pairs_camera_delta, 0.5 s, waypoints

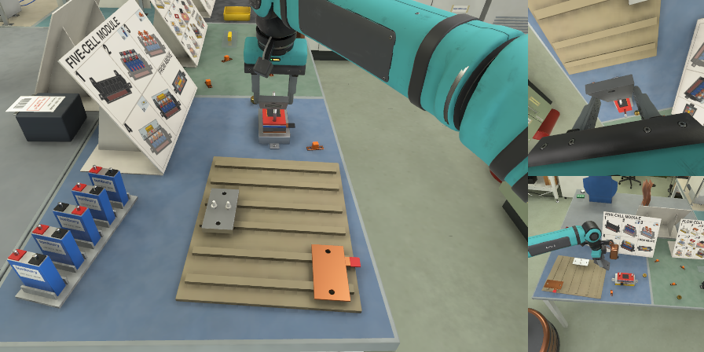R 20 -162 739, -1 58 81, -100 -4 2, 57. Base. Camera 541, 2 -76 -65

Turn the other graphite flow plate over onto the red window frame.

position x=+8 y=-55 z=+125 rotation rx=+31.6 ry=-1.2 rz=-1.7 grip=-12 | base forward=+0 left=+0 turn_left=+0.0
